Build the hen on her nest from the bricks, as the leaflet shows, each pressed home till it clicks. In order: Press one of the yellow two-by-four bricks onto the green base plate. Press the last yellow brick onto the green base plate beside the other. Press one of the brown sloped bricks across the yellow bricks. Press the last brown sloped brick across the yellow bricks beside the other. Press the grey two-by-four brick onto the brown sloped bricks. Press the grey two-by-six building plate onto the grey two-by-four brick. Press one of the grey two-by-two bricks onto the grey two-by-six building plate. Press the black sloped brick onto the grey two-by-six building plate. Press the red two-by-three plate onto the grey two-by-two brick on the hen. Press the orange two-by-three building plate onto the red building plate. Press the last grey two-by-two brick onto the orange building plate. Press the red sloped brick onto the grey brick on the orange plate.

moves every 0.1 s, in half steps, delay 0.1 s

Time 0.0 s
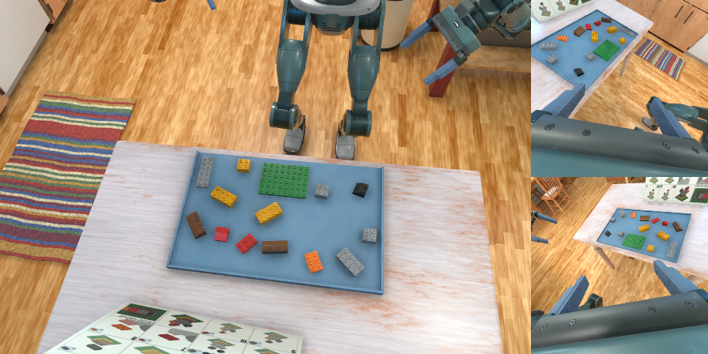C560 R471654467539562432411507455110e408680522 L574678430426564479472499596110e652694482

hold
B504500500
B515500500
B530499499
B544498499
B555498499
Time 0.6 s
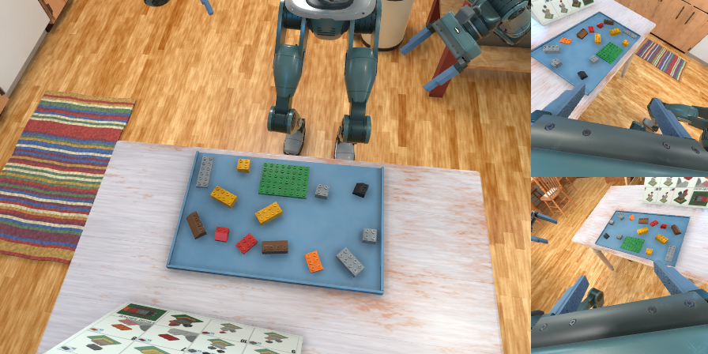C560 R468654457539562432411507455110e406680512 L572678420426564479472499596110e650694471

B561498499
B562498499
B559498499
B553498499
B543499499
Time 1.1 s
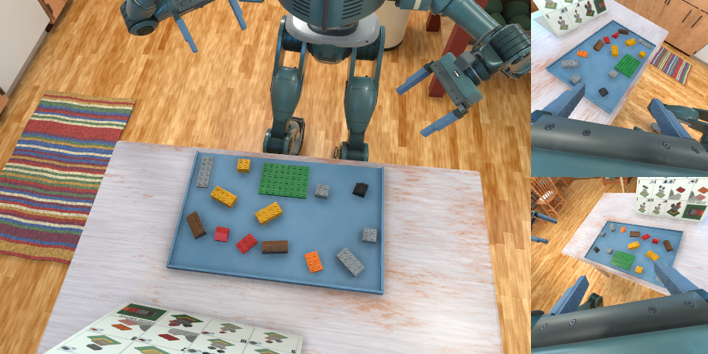C560 R462655427539563432411507456110e399680483 L565678389426564480472498596110e643694441

B529499500
B513500500
hold
hold
hold
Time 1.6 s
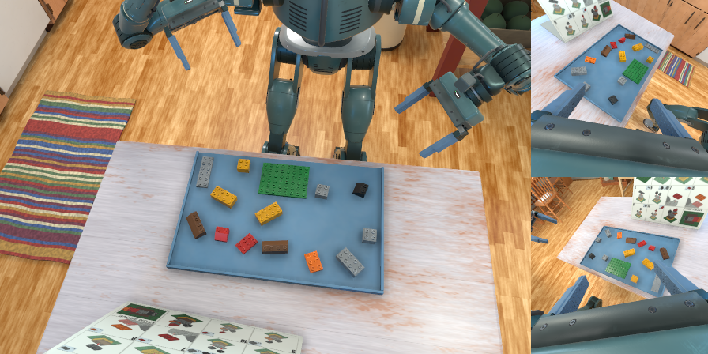C560 R460654419539562432411507456110e398680475 L563678382426564480473499596110e642694433

hold
hold
hold
R500508500e500508500 L500508500e500508500
R500524500e500524500 L500524500e500524500
R500538500e500538500 L500538500e500538500
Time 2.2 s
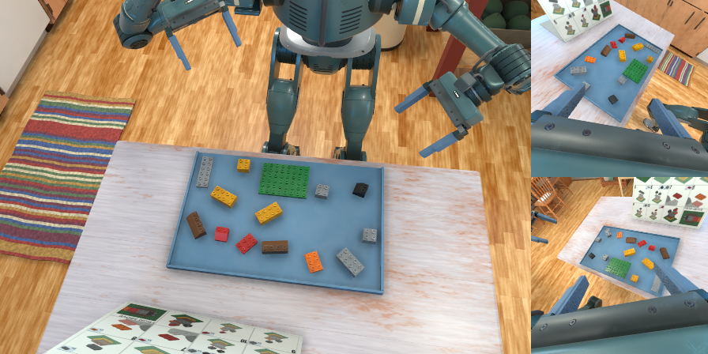C560 R460657419539563432411507456110e398683475 L563680382426564480472499596110e642696433

R500542500e500544500 L500542500e500544500
R500536500e498536499 L500536500e500538497
R500522500e498522499 L500522500e498526499
Le500508500
hold
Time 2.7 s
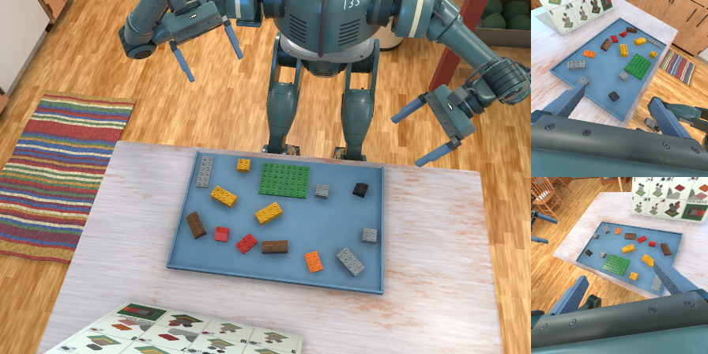C560 R460664419539562432411507456110e398690475 L563687382426564480472499596110e642703433

hold
hold
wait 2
R502502497500498500500
R506504492502492501500
R511506485504488501500e499494494
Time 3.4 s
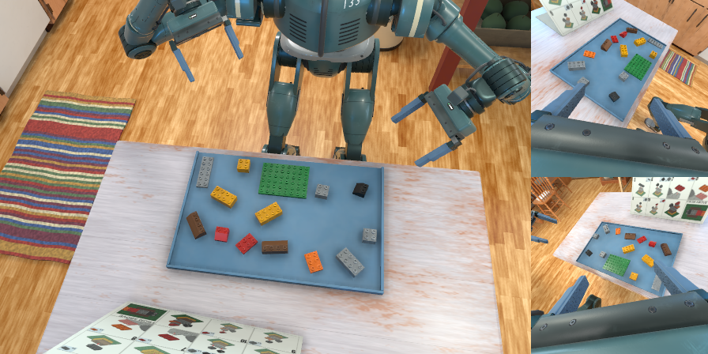C560 R460664419539563433411507455110e398690475 L563688382426564480472499596110e642703433

R515506479504484501500e498488496
R519510474504480501500e499488494
R521514468504476501500e501492488
R522518464504474501500e501492488
R523522458503474500500e502490487
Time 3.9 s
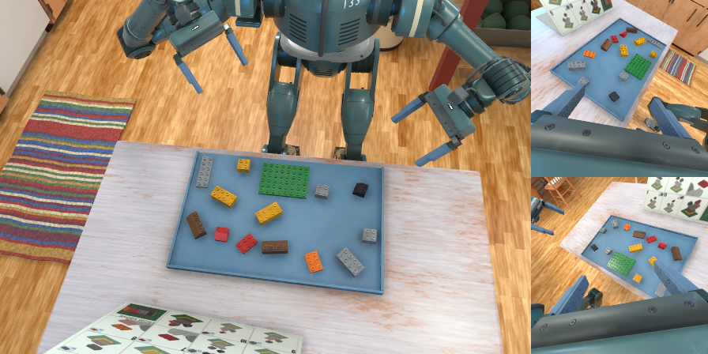C560 R465667412550566443420509440110e398688472 L563688382426564480472499596110e642703433

R521528454503476500500e502488487
R519536450503476500500e501488488
R516542445503476500500e502486484
R512548442501478498500e500486490
R506556440501482498500e501486488
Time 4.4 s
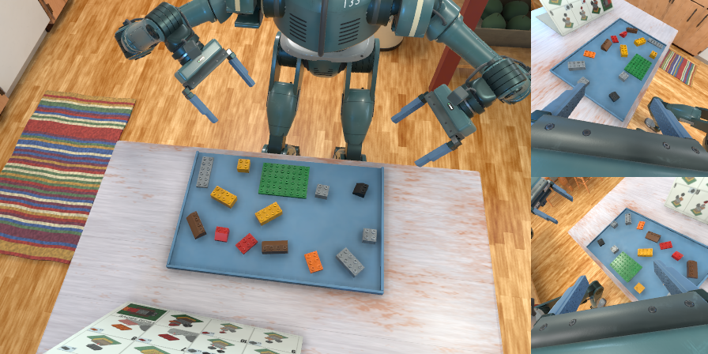C560 R470676399561567458436511424110e399684468 L563688382426564480472499596110e642703433

R500560443500486500500e500486493
R491566444498488503500e500488493
R484568447496490505500e499486494
R479570450496494505500e499484494
R473568456495496506500e500482493
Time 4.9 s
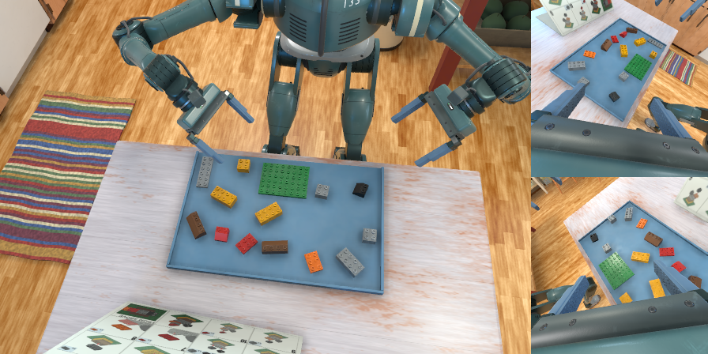C560 R468693384564568465445509417110e399681465 L563688382426564480472499596110e642703433

R471564462495498506500e500488497
R469560468496498509500e501490496
R470552473497500508500e501490496
R473542480497500508500e501490496
R476532485498500506500e499494502
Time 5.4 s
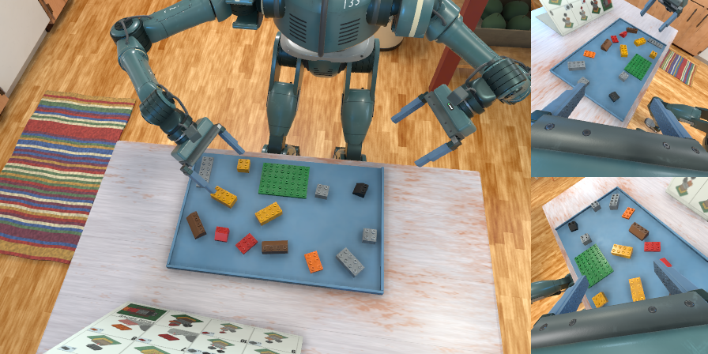C560 R461708376561571464446503416110e399678464 L563688382426564480472499596110e642703433

R483522490496500505500e499494502
R491512496
hold
R500500500
hold
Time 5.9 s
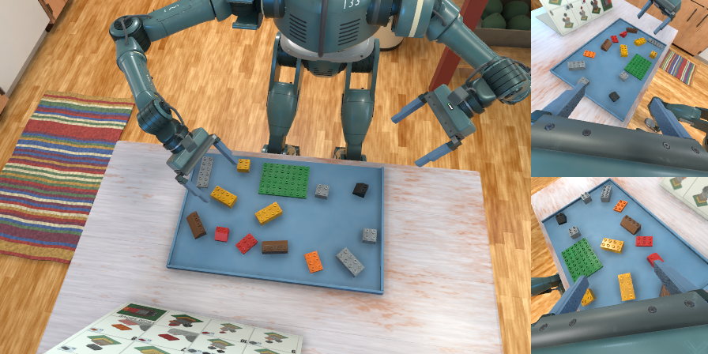C560 R458712374559572463446500416110e399677464 L563688382426564480472499596110e642703433

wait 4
R502500501
hold
hold
R500508500500500500460
R500520500500500500460
R498540499500500500460
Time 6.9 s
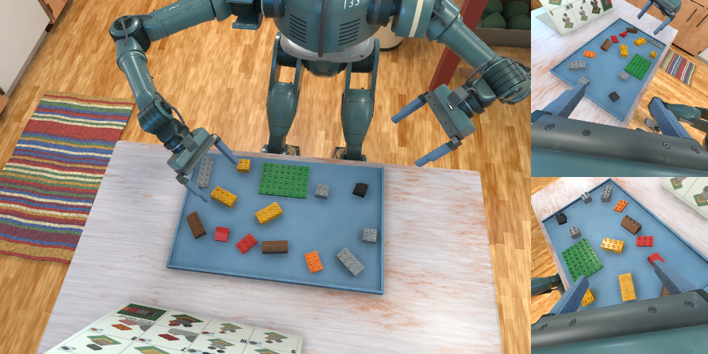C560 R458713374559572463446500416101e399678465 L563688382426564480472499596110e642703433

R497550500500500500460
R499546502500500500460
R500532500
hold
R500506500
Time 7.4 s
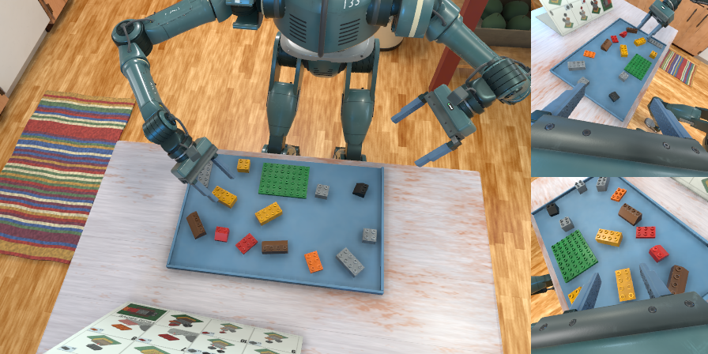C560 R458723374559572463447500416056e399681465 L563688382426564480472499596110e642703433

hold
hold
R499504502
R496512502
R493526502
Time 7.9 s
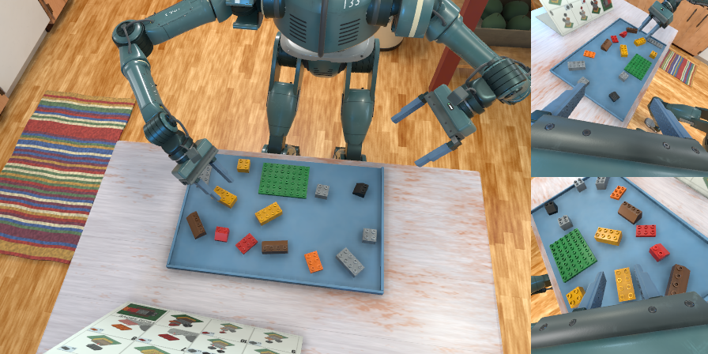C560 R457724374559572463447500416048e399681465 L563688382426564480472499596110e642703433

R493534502
R496540502
R497538500
R500530500
R500520500
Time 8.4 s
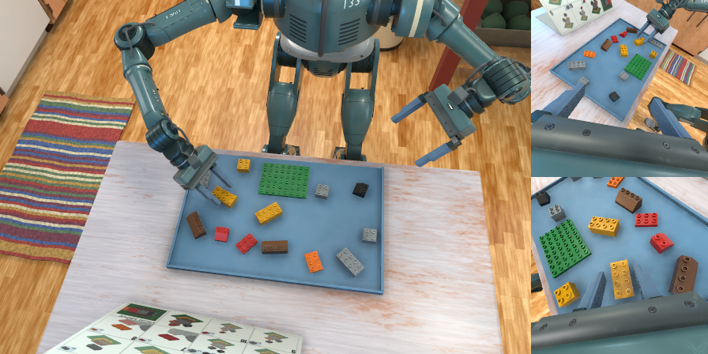C560 R456733374559572463446500416048e400685465 L563688382426564480472499596110e642703433

hold
R500504500500502500460
R500498500500502500460
R500500500500500500460
R500500500500500500466
